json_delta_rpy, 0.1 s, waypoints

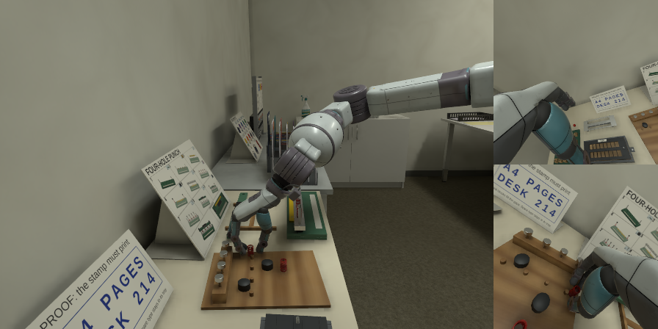R 812 -225 35, 1 0 -100, 98 -19 1, 24, tips 21 36 153, 34 81 155, 9 81 154. L 725 149 590, 0 0 -100, -99 -12 0, 119, tips 22 14 152, 30 -130 154, 6 -130 154. Camera 868 541 479, -7 -96 -26, -100 8 -4

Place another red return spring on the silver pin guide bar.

{"right": {"position": {"x": -0.2, "y": -0.6, "z": 0.6}, "rotation": {"roll": 0.1, "pitch": 0.2, "yaw": 0.5}, "grip": 0.11, "thumb": {"thumb_x": 0.9, "thumb_y": 5.6, "thumb_z": 0.0}, "index": {"index_x": 0.0, "index_y": -5.6, "index_z": 0.0}, "middle": {"middle_x": 0.0, "middle_y": -4.9, "middle_z": 0.0}}, "left": {"position": {"x": 0.1, "y": 0.4, "z": 0.1}}}
